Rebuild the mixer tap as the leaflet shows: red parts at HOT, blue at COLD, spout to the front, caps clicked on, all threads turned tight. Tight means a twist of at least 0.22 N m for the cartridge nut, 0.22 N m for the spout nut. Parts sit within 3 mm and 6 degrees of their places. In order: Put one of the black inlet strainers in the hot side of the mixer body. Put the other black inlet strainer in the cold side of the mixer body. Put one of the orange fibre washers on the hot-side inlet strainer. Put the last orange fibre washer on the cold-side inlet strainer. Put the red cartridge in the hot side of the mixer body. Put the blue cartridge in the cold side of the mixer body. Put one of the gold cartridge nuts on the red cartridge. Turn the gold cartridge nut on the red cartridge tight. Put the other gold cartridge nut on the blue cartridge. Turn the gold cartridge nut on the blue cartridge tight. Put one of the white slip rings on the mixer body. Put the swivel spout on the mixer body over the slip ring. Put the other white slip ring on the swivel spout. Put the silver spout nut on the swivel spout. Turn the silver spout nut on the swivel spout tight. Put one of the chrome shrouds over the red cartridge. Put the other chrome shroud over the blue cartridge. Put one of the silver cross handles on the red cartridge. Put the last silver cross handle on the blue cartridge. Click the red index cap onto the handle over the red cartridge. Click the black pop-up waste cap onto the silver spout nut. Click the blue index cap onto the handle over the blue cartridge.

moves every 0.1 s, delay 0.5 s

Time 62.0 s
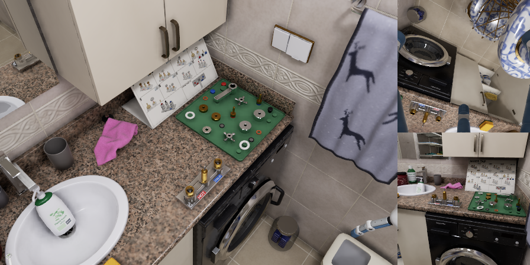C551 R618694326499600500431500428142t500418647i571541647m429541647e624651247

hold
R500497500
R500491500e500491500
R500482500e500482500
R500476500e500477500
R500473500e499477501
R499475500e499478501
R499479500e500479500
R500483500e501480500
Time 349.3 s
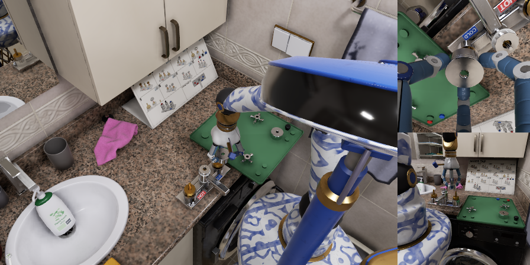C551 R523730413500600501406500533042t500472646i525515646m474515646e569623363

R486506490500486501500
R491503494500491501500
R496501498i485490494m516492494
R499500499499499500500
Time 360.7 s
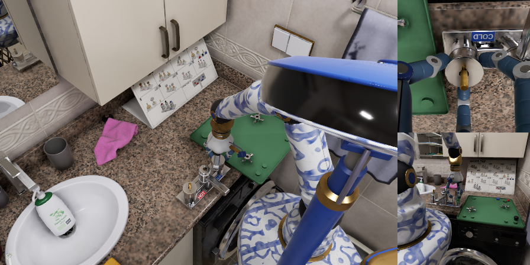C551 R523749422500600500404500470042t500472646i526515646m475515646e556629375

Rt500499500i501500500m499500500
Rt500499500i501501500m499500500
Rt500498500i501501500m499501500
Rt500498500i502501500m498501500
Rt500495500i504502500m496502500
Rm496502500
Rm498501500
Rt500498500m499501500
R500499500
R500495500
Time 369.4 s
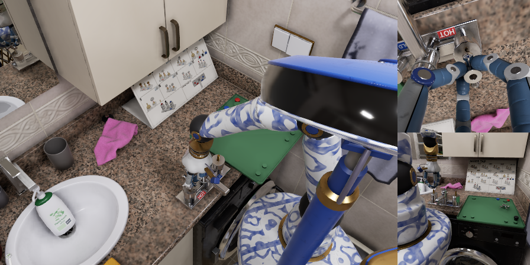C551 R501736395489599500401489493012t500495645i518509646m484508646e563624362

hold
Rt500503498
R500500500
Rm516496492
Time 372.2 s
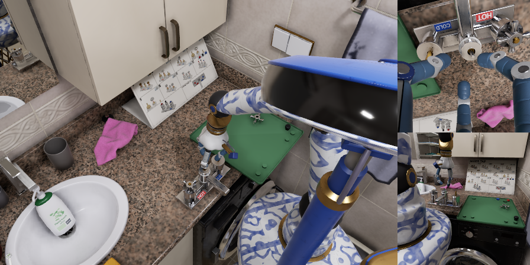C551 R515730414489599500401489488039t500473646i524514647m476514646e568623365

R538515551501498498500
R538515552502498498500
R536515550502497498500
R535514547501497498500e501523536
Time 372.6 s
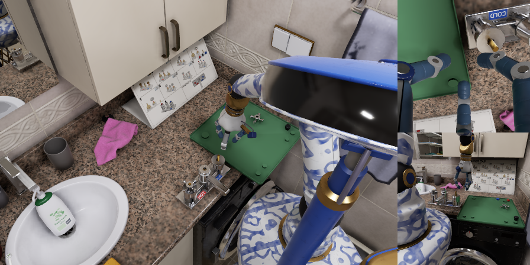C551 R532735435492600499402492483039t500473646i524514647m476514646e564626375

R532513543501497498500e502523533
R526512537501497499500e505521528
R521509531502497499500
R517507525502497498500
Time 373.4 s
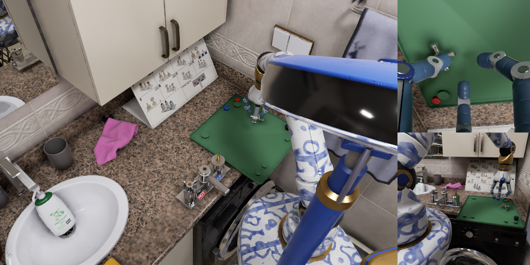C551 R562746476498600499403497474038t500473646i524514647m476514646e563643406

hold
hold
R500504500501498500500
R500510501500497500500
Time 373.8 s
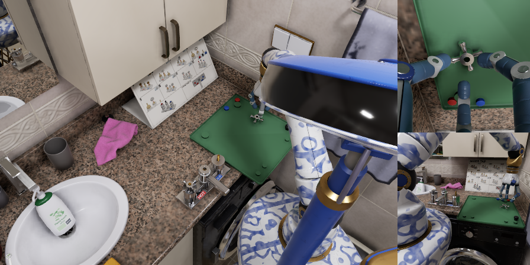C551 R568749484500600500404500470038t500473646i524514647m476514646e565649412

R500516501500497500500
R500521500
R500519499
R500515500t500502500i497499500m502499500
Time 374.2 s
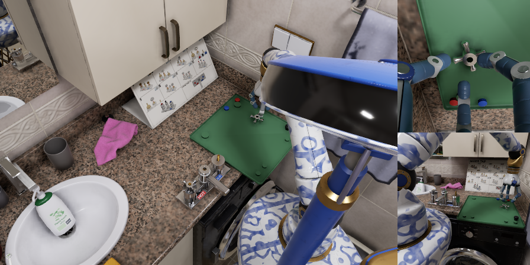C551 R569749485500600500404500471038t500473646i524514647m476514646e565649412

R500510500t500505500i496498500m504498500
R500506500i496498500
R500502500t500505500i496497500m504498500
Rt500505500i496497500m504497500
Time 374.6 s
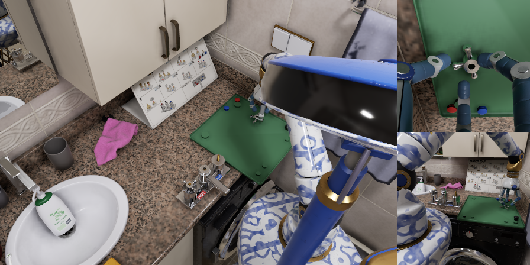C551 R569755485500600501406500467038t500473646i524514647m476514646e565652415

R500500500t500505500i495497500
Rt500505500i499500500m504497500
Rt500505500m499500500
Rt500505500
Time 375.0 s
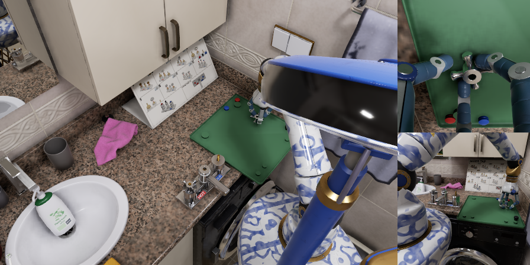C551 R569760485500600501406500467031t500477646i521512647m479513646e565654416

Rt500505500
Rt500505500m500501500
Rt500505500
Rt500505500
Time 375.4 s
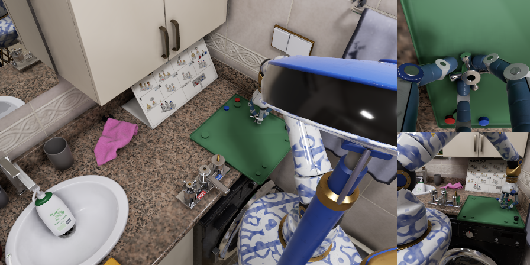C551 R569760485500600501406500467023t500483646i518510647m482510647e565654416

Rt500505500
Rt500501499i496498499m503498499
Rt500503497i492495496m508495496
Rt500505496i488493495m511494495
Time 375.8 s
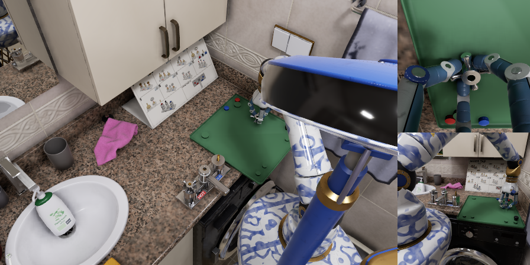C551 R569760485500600501406500467020t500489647i519510647m481511647e565654416

Ri490495495
hold
hold
R500498500
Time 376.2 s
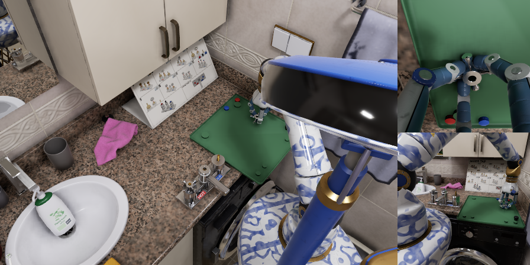C551 R569760485500600501406500467017t500494647i518511647m481511647e565654416

R500495499
R499489497
R496483494
R491480487500502500500
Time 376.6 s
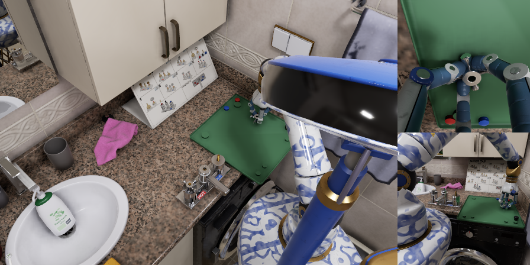C551 R569761485500600501406500467014t500494645i517509646m482509646e565654416

R485480478500504501500
R478481467499505501500t500506497i489496495m511495495e489477472
R472482459499505501500t500507496i487495494m512495494
R467481453499504501500t500508496i486494493m514494494
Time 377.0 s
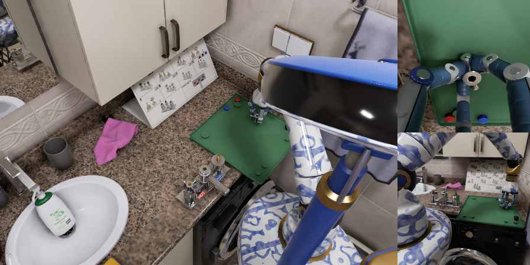C551 R568758484500600501406500467014t500494645i517509646m482509646e565652415

R465480449499504501500
R465479447499505501500t500507496
R464479447499505501500
R466480449499505502500
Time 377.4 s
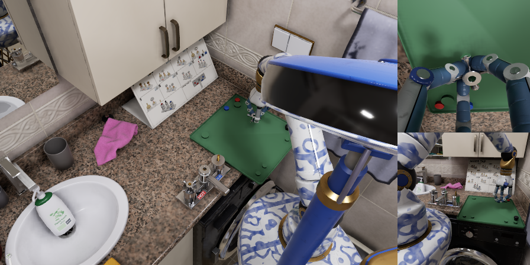C551 R562750475499600501404499472014t500494645i517509646m482509646e563644406

R468482452498505502500
R471485457498505502500
R475490463498505501500
R480495470499505501500
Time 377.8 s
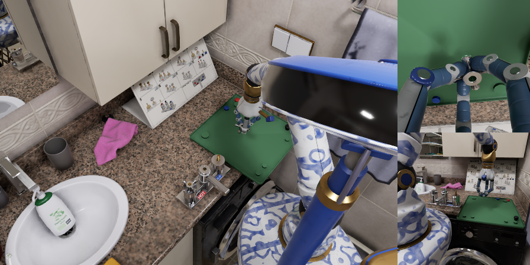C551 R548742454497600502402497478013t500495645i517509646m483509646e561632388

R484498477499504501500
R490499485499503501500
R494500491499503501500
R497500496
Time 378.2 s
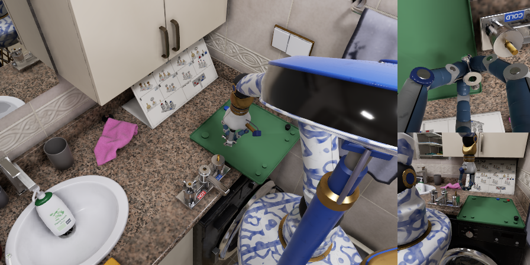C551 R534735434494600501401495486013t500495645i517509646m483509646e565625373

hold
Rt500506497i485494493m514494493
hold
R500500499
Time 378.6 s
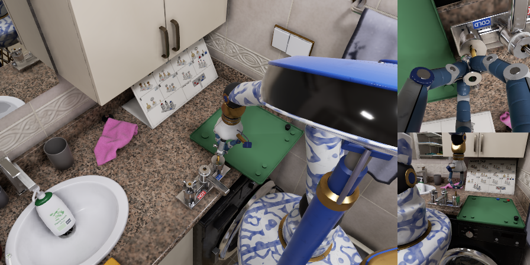C551 R527733424493600501401493492013t500495645i517509646m483509646e567624368

R500504499499500502500
R500509500499500503500
R500515500
R500519500500499502500
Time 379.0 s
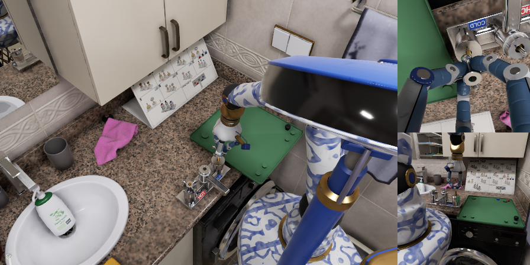C551 R526734423493600500400493494013t500495645i517509646m483509646e567624368

R500518499
R501514500
R501509500
R500506500
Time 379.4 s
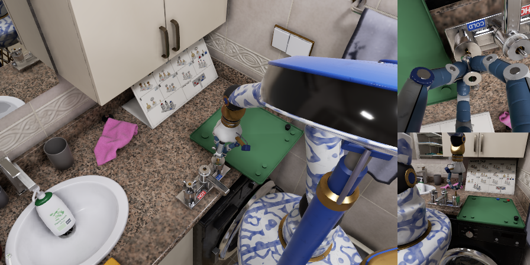C551 R526736422491600499401491494013t500495645i517509646m483509646e566624368

hold
hold
hold
R500499500t500504498i488496495m512495495
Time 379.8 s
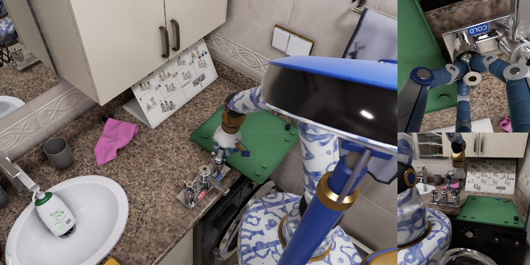C551 R526743422489599499401489493013t500495645i517509646m483509646e563626372

Rt500502499i495498498m505498498
R500499500t500499500i501500500m499500500
Rt500499500i501501500m499501500
Rt500498500i501501500m499501500
R500499500t500498500i501501500m499501500
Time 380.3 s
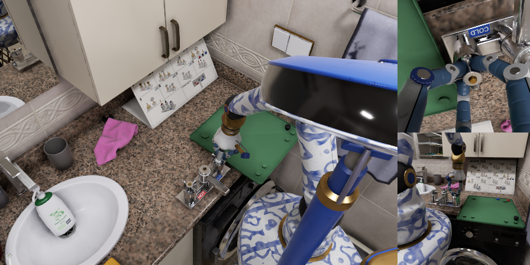C551 R526745422489599499401489493013t500495645i517509646m483509646e562626373

R500495500t500494500i504503500m496503500
R500491500t500493501i502501500m498501500
R501484501t500490501i502502500m498502500
R501478504500501500500t500492501i499500500m500501500
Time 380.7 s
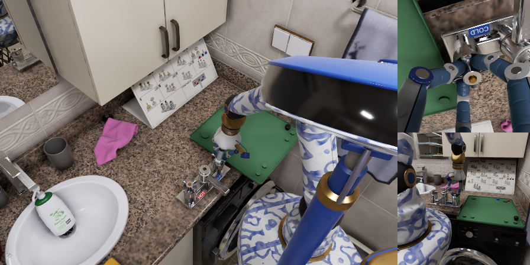C551 R526744422489599499401489493017t500493645i519510647m481510646e562626373

R503479511500503499500i498500500m501500500
R505485518500505499500t500497500i497499500m503498500
R506494528500507499500m504498500e490505510
R508501537500508498500m503498500e483509517
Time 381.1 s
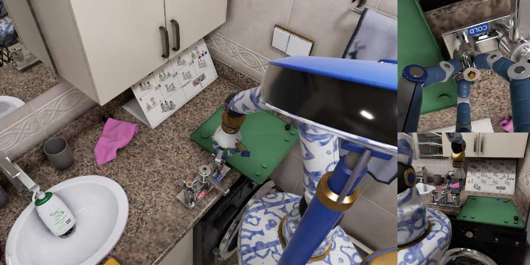C551 R526742422489599499401489493026t500487646i521511647m478512646e563625372

R510506546500508498500e481513526
R513509552501508499500e482517532
R515511557501508499500
R515511559501508499500
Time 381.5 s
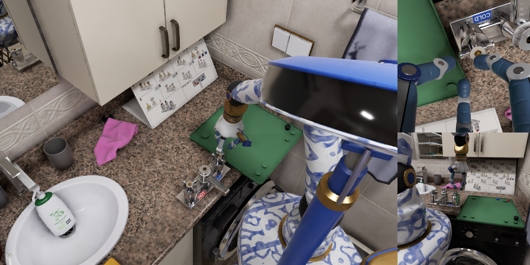C551 R527734428490599500401490498028t500480646i519511647m480512647e566624370

R514512560502508499500
R514512560502508499500
R515512560502509499500
R515512560502509499500
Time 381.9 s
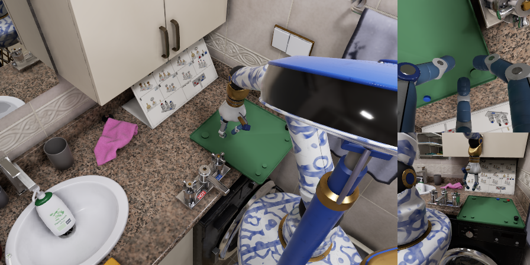C551 R532737449492600501401492510026t500479646i518511647m482510646e558630381

R514511557502508500500
R512510552503508500500
R511509545503508500500
R509507539502509500500
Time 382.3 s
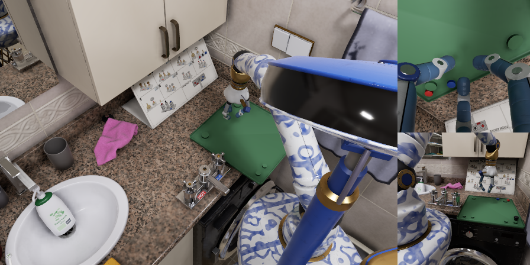C551 R539742474495600502403494522026t500479646i518511647m482510646e553642399

R507506531502509499500
R505505524503508499500
R503503516502506500500
R502501509501504500500
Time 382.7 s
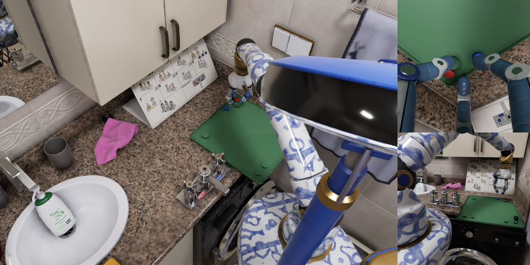C551 R544746498497600504406495534026t500479646i518511647m482510646e554659416

R501500505
hold
R500500500
hold
